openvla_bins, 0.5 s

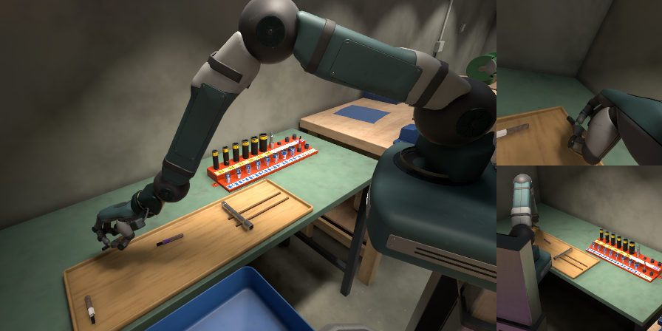R -331 194 640, -29 91 29, -92 -35 20, 0, tips 18 35 106, 19 56 108, 7 44 65. Base. Camera 554, -3 -87 -49

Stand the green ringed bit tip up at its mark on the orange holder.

129 128 127 78 144 174 0 128 128 128 128 128 128 128 128 128 128 128 128
